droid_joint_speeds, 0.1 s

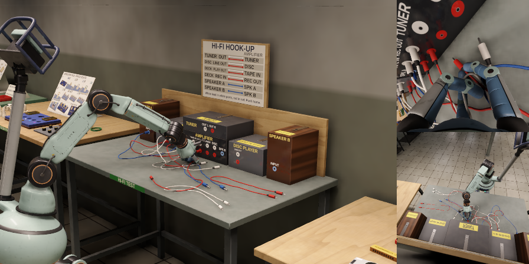R joints 27 24 86 64 39 92, 663 -189 15, 68 21 -70, -67 -21 -71, 16, tips 0 28 103, 10 4 145, -9 4 145. Torso joints 44. Base. Camera -935 -1950 745, 66 71 -24, 73 -68 0

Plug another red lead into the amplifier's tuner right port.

[0.00, 0.01, -0.01, -0.01, 0.00, 0.01, 1.00, 0.000, 0.000, 0.000, -0.001, 0.015, 0.007, -0.006, 0.016, 0.010, 0.000, 0.000, 0.000, 0.00]
